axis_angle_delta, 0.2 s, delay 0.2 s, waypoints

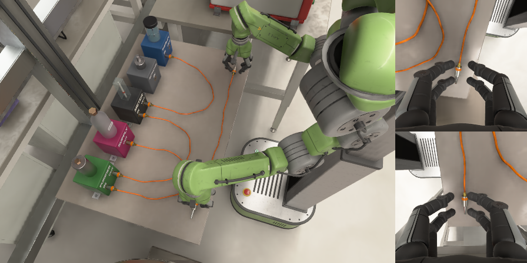R 328 -203 52, 0 1 -100, 100 0 0, 24, tips 18 -20 147, 18 19 147, -18 20 146, -18 -20 147. L 323 350 54, 0 0 -100, -99 -14 0, 24, tips 18 20 147, 18 -20 147, -18 -20 147, -18 20 147. Base. Camera 217 508 962, 18 -39 -90, -95 -30 -6

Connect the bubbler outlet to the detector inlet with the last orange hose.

right position: 0.3 0.3 0.0; rotation: -0.85 0.30 0.43 0.4; gripper: 2.3; index: 0.0 0.0 0.0; middle: 0.0 0.0 0.0; ring: 0.0 0.0 0.0
left position: 0.3 0.3 -0.2; rotation: -0.32 0.47 -0.82 0.9; gripper: 2.4; index: 0.0 0.0 0.0; middle: 0.0 0.0 0.0; ring: 0.0 0.0 0.0
base: 0.2 0.2 0.0
